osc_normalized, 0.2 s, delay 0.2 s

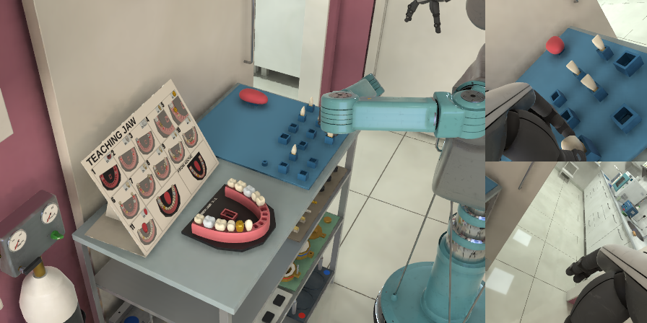R 400 -330 272, 0 0 -100, 98 -20 0, 96, tips 15 -12 123, 21 106 124, 4 106 125. L 478 110 54, 0 0 -100, -100 -9 0, 7, tips 15 -30 124, 16 -60 125, 6 -44 71. Base. Camera -174 1494 1133, 45 -63 -63, -81 -59 1

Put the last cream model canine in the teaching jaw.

[0.000, 0.000, 0.000, 0.000, 0.000, 0.000, -1.00, 0.000, 0.000, 0.000, 0.000, 0.000, 0.000, 0.000, 0.000, 0.000, 0.003, 0.041, 0.226, 0.000, 0.000, 0.014, 1.00, 0.000, 0.000, 0.000, 0.000, 0.000, 0.000, 0.000, 0.000, -0.010, 0.000, 0.000, 0.000]
